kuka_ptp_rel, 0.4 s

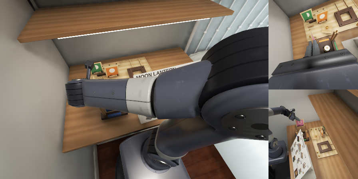R joints -53 2 111 129 -49 -96, 389 223 243, 72 -2 -70, -3 -100 0, 3. Torso joints 388. Base. Camera 11 133 655, 58 -17 -80, -28 -96 0

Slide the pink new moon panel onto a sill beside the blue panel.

PTP_REL {A1 0.44, A2 3.03, A3 2.62, A4 -3.20, A5 3.38, A6 5.52}
GRIP(0.1)
